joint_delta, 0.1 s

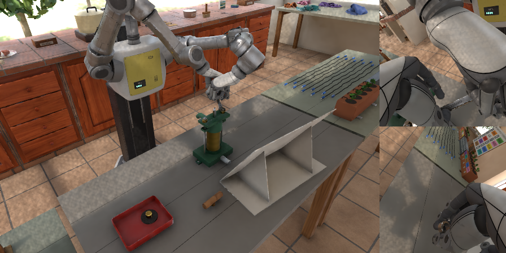R joints 150 24 -131 117 122 2 16, 536 123 201, 17 -5 -98, 29 96 0, 5, tips 17 40 134, 25 61 135, 7 61 135, -11 44 71. L joints 95 46 -68 80 140 -91 -58, 592 75 221, -18 6 -98, 51 86 -4, 10, tips 17 -32 122, 18 -69 124, 7 -47 80, -11 -43 72. Torso joints 596. Base. Camera 1269 -652 765, -63 53 -57, 65 76 -3

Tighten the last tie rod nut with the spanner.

R503503498507499503498495t502508498i500500500r500500500 L499504499508499513513500t500500499m500500500r500500500 B500500500
